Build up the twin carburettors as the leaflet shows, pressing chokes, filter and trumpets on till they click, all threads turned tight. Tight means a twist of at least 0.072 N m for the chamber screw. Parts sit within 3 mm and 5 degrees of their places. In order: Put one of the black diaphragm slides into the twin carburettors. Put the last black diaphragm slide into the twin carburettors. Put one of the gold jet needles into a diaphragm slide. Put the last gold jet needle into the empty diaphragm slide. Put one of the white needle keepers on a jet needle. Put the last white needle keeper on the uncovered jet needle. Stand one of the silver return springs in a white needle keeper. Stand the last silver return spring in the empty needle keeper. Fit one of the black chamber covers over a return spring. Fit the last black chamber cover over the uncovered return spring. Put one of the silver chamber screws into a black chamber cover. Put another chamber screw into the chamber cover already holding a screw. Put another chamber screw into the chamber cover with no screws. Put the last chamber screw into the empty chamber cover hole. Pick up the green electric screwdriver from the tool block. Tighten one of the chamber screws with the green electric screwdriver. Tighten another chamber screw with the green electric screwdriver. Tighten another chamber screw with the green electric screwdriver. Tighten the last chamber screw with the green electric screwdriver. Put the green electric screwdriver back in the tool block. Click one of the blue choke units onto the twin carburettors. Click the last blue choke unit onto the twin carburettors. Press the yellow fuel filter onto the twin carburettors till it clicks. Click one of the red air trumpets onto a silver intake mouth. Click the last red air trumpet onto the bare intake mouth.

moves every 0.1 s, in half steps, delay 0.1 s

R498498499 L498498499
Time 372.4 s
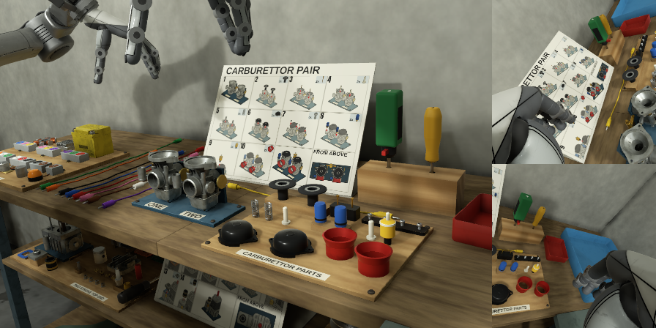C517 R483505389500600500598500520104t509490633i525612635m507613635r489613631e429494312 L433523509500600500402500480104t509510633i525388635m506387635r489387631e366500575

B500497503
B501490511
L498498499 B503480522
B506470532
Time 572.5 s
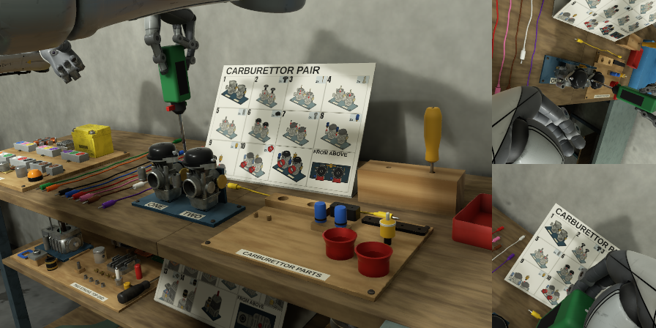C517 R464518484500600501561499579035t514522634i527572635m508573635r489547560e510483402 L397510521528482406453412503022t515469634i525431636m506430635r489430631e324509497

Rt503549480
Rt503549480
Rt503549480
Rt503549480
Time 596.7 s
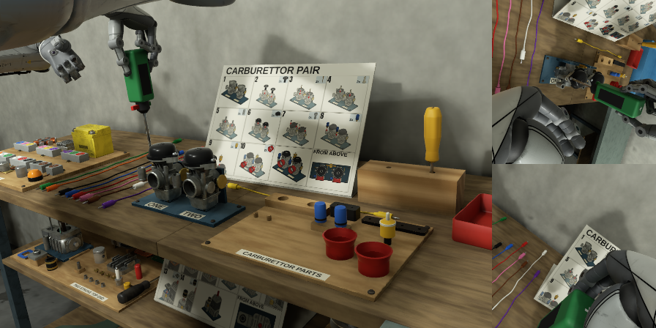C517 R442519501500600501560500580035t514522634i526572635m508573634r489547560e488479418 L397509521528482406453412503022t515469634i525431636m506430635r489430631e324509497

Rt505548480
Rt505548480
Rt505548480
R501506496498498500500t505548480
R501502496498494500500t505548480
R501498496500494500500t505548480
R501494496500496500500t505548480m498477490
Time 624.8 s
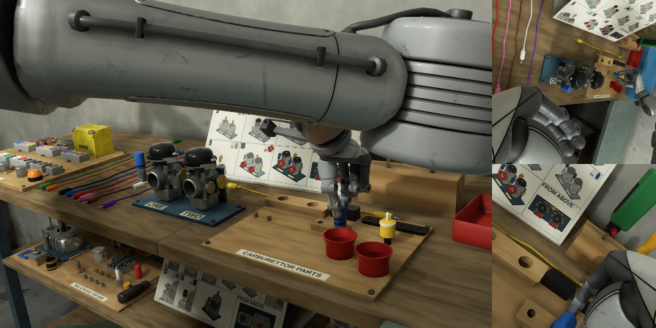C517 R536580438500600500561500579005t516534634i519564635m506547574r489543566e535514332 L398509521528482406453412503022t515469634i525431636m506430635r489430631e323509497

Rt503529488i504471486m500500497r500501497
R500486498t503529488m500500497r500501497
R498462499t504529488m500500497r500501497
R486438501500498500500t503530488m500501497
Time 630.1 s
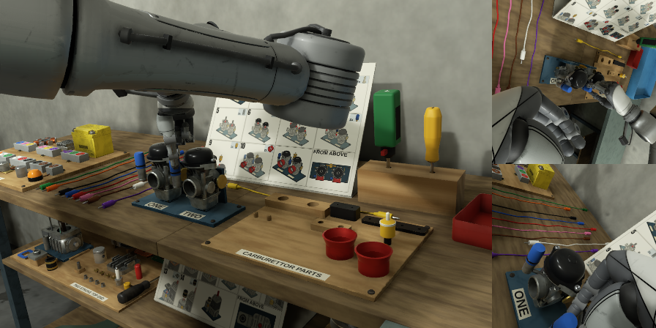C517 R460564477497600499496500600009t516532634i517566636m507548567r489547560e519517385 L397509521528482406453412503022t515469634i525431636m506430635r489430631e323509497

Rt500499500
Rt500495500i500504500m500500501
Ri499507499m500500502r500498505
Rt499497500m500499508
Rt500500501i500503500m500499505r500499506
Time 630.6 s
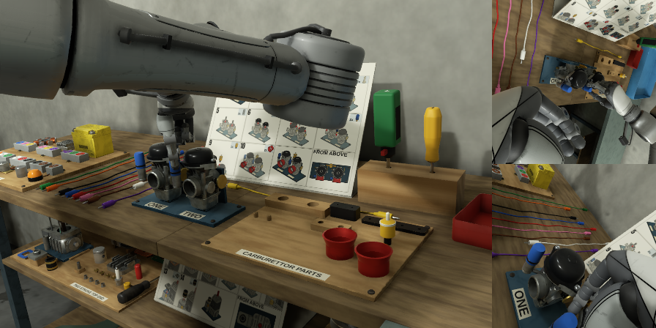C517 R460564477497600499496501600016t515528634i516572635m507548570r489545564e519517385 L397509521528482406453412503022t515469634i525431636m506430635r489430631e323509497

Rm500499508r500499506
R501488498t500501500m500500506r500499505
R500468498m500500506r500498504
R500452498r500499502e500482508
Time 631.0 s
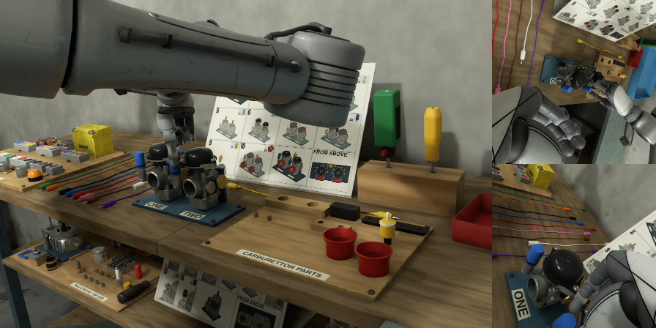C517 R460561477497600499496501600015t515529634i517573635m507547579r489544570e519515385 L397510521528482406453412503022t515469634i525431636m506430635r489430631e323509497

R499450496
R501464496
R501482498
hold
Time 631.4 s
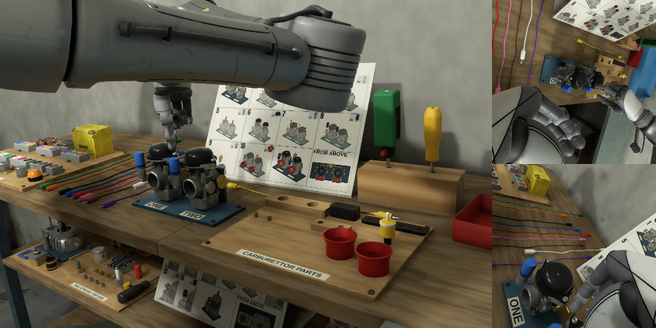C517 R460554477497600499496500600015t515529634i517573635m507547580r489543571e520511386 L397510521528482406453412503022t515469634i525431636m506430635r489430631e323509497

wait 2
Rt499496501i500505501m500500504
Rt497484502i502516502m499505523
Rt495471501i505530501m498528546
Rt495468498i507531499m498556548
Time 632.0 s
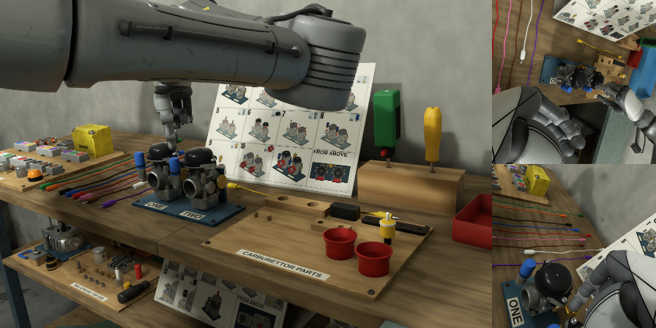C517 R460554477497600499496501600031t513519636i518584637m507548595r489543571e519511386 L397510521528482406453412503022t515469634i525431636m506430635r489430631e323509497

Rt496476497i506520498m500558530
Ri504510498m502536508
Ri502504499m502517500
hold
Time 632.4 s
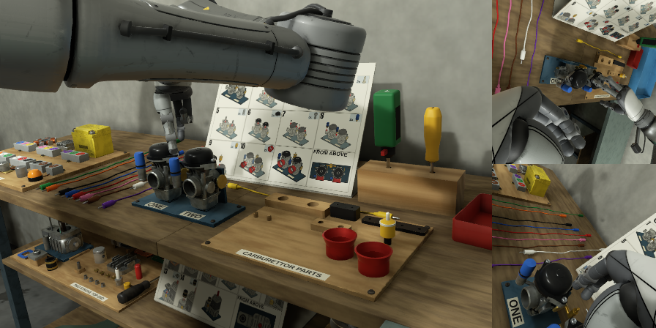C517 R460554477497600499496501600103t509490633i525611635m506608635r489543571e519511386 L397510521528482406453412503022t515469634i525431636m506430635r489430631e323509497

R503498495t501504500i501498500m501497500
R519498487500504500500t501507501i500494501m500490501
R539498476500508500500t501510500i500492500m500487500
R563498462500514500500t502510500i500491500m500488500
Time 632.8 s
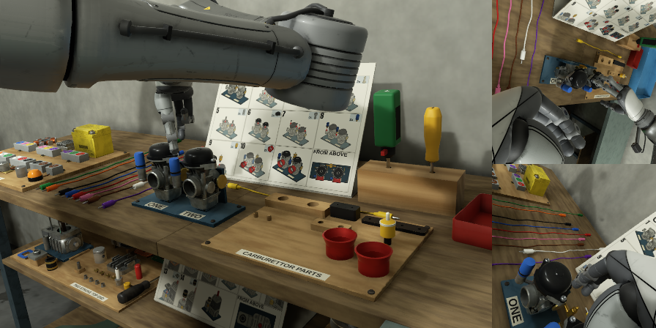C517 R463554476497600499498501600095t510495634i526608636m507605636r489543571e522511383 L397510521528482406453412503022t515469634i525431636m506430635r489430631e323509497

R581498451500518500500t502510500i500490500m500489500
R590500447500518498500t502510500i500490500m500490500
R590502447500518498500t502511500i500489500m500489500e530502429
R590504447500520498500t502511501i500489500m500489500
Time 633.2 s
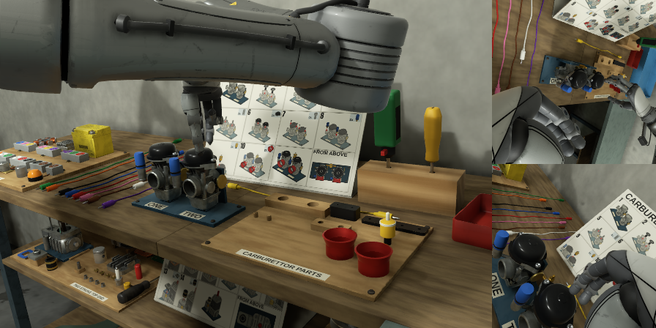C517 R480554466498600500511500599068t512508634i525595636m507590635r489543571e530510367 L398509521528482406453412503022t515469634i525431636m506430635r489430631e323509497

R590508447500520498500t502511501i500489500m500489500
R592510446500520498500t502510500i500489500m500495500
R592514446500520500500t501508500i500495500m500495500
R590516449500520500500t500503500i500495500
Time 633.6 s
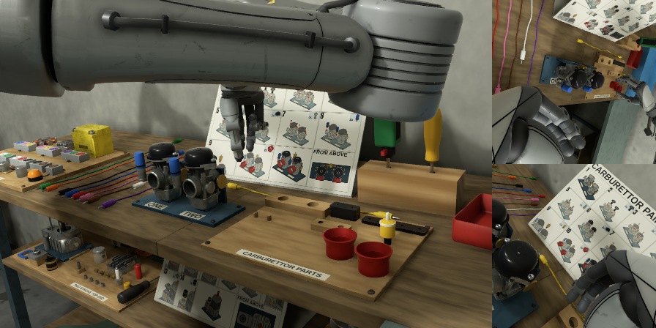C517 R499556455498600500526500597043t514521634i525581636m507579635r489543571e534508350 L397510521528482406453412503022t515469634i525431636m506430635r489430631e323509497

R590516449500520498500t500502500i500496500
R588514447500518498500t500509498i500493499m500495498r500500499
R588516447500518498500t500501500i500498500m501500500r500500501
R590516449500520498500m500501500
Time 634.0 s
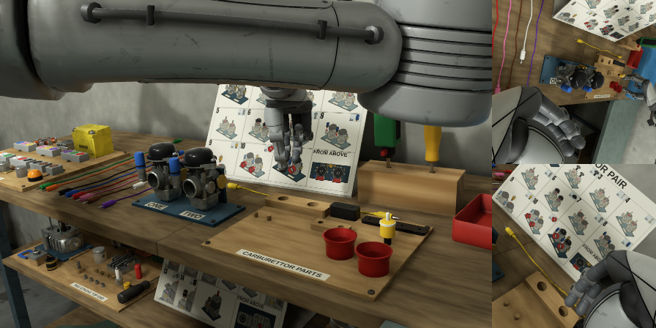C517 R519559444499600500539500592031t515527634i525575635m507575634r489543571e536506335 L397510521528482406453412503022t515469634i525431636m506430635r489430631e323509497

R590516449500520498500r500500501
R590516447500520500500t500499500i500501500
R588516449500520500500
R581514453500518498500
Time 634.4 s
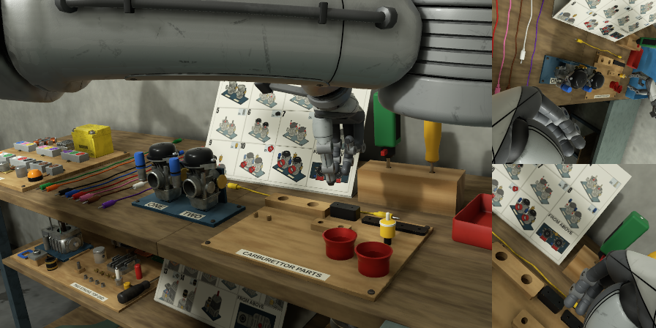C517 R538563433499600500552500585035t514525634i525576636m507577635r489543572e536504323 L398509521528482406453412503022t515469634i525431636m506430635r489430631e323509497

R570512458500516498500
R548506470500512498500
R529504483
R512500491500502498500
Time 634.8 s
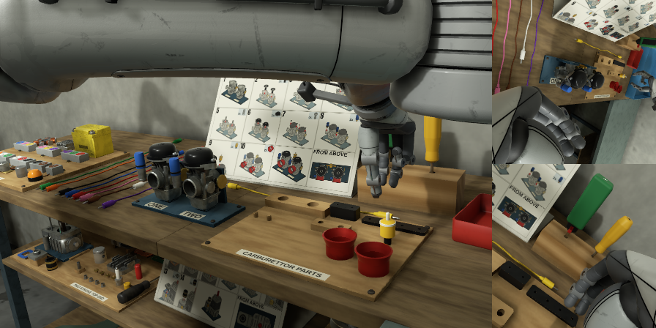C517 R551566425500600500561500579035t514525634i525576635m507577635r489543572e535502318 L398509521528482406453412503022t515469634i525431636m506430635r489430631e323509497

hold
R500498498
hold
R498502499
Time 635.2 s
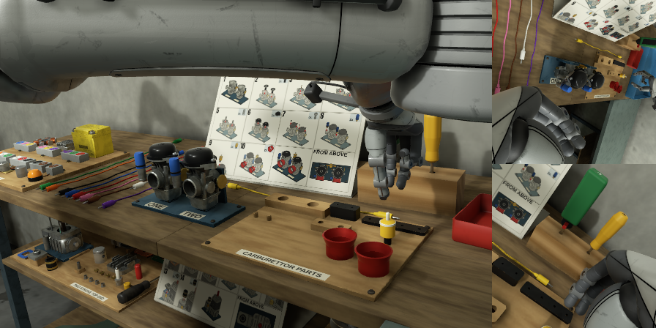C517 R553566425500600500561500579035t514525634i525576635m507577635r489543572e535502318 L398509521528482406453412503022t515469634i525431636m506430635r489430631e323509497

R498522500
R498546500
R498560500
R496564501
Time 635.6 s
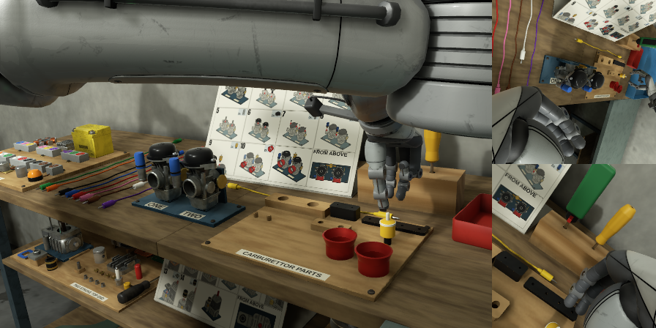C517 R552573425500600500561500579035t514525634i525577635m507577635r489543572e535505319 L398509521528482406453412503022t515469634i525431636m506430635r489430631e323509497

R498554500
R498538499
R500518498
R500504498502500500500
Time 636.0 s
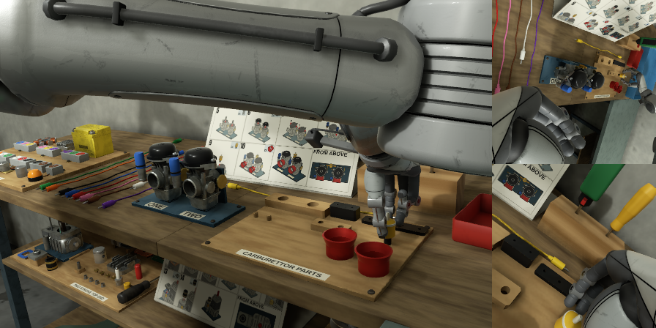C517 R552583425500600500561500579035t514525634i525577635m507577635r489543572e534511320 L398509521528482406453412503022t515469634i525431636m506430635r489430631e323509497

hold
hold
Rt500502500i500498500m500499500
Rt501505500i500495500m500496500
Ri500495500
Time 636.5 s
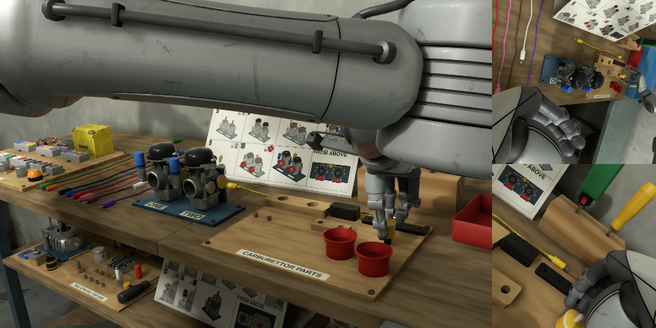C517 R552583425500600500561500579032t515527634i525575635m507575635r489543572e534511320 L398509521528482406453412503022t515469634i525431636m506430635r489430631e323509497

Rt501504500i500495500m500496500
Rt501503500i500495500m500496500
Rt501503500i500495500m500496500
Rt501503500i500495500m500496500
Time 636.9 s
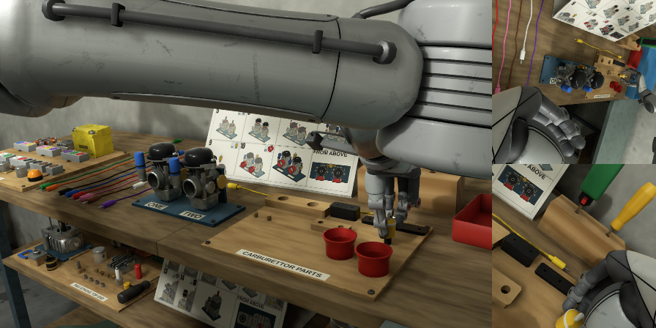C517 R552583425500600500561500579023t515531634i526569636m507571635r489543572e534511320 L398509521528482406453412503022t515469634i525431636m506430635r489430631e323509497

Rt501503500i500495500m500495500
Rt500499500i500499500
Rm500495500
Rt501507498i499495498m500498499r500500499
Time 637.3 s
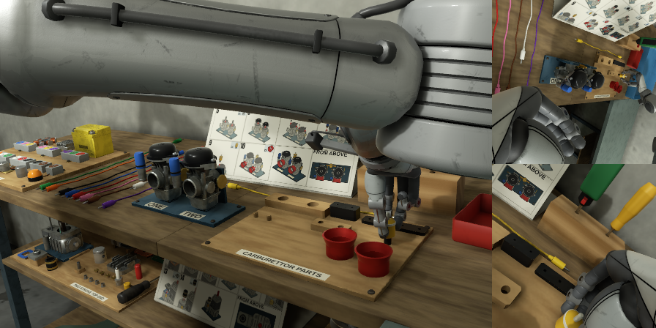C517 R552583425500600500561500579020t515530634i526566636m507566635r489543572e534511320 L398509521528482406453412503022t515469634i525431636m506430635r489430631e323509497

Rt502522494i498489497m500493497r500500497
Rt503527491i498487495m500491495
Rt502525492r500500497
Rt502524492i498486495m499490495r500500497
